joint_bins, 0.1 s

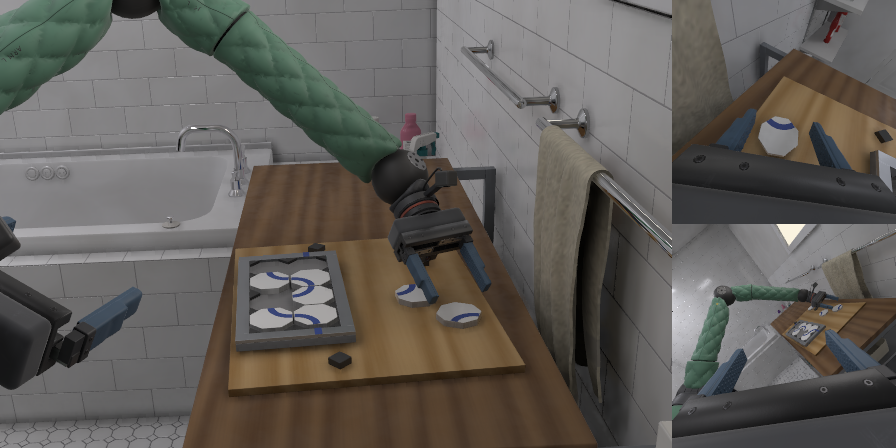R joints 46 24 -14 126 -83 70 12, 628 -50 1151, 8 99 -10, 91 -12 -41, 110. L joints -46 141 2 85 -137 -45 62, 900 483 900, 49 -68 -55, -82 -58 0, 75. Torso joints 512. Base. Camera 970 -573 1404, -21 91 -36, 98 21 -4

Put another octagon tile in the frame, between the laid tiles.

128 128 128 128 128 128 128 255 126 128 129 127 129 128 127 174 128 128 128 128
